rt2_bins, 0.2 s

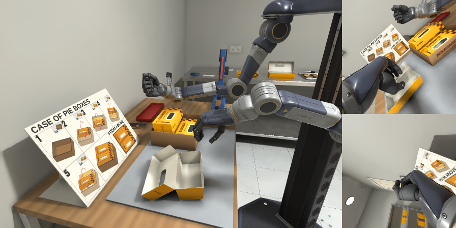R 649 -340 326, 38 68 62, 90 -42 -9, 0, tips 35 65 102, 20 42 64, 6 40 64, -10 37 59, -22 37 55. L 554 -28 165, 12 -22 -97, -60 76 -25, 22, tips 15 -29 124, 21 -66 126, 5 -66 126, -13 -66 122, -27 -67 110. Base. Camera 918 470 514, -39 -84 -39, -90 43 -2

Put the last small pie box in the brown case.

0 109 114 113 122 147 128 255 128 128 128 128 128 128 128 128 128 128 128 128 128 128 128 139 138 115 143 140 147 197 128 128 128 128 128 128 128 128 128 128 128 128 128 128 128 128 128 128
